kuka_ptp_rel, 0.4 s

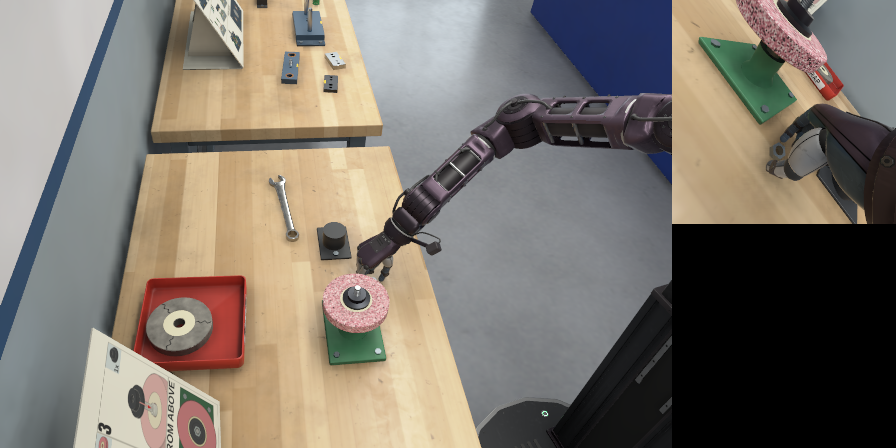R joints 30 61 -59 82 48 -28 28, 487 -359 13, 0 0 -100, 100 7 0, 19, tips 13 18 105, 12 61 105, 5 37 62, -8 34 55, -18 33 50. Torso joints 828. Base. Camera 861 316 940, -27 -65 -71, -94 34 5

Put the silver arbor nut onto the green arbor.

GRIP(8.7)
SET_thumb({thumb_x -0.9, thumb_y 6.7, thumb_z 0.0})
SET_index({index_x 0.2, index_y -7.1, index_z 0.1})
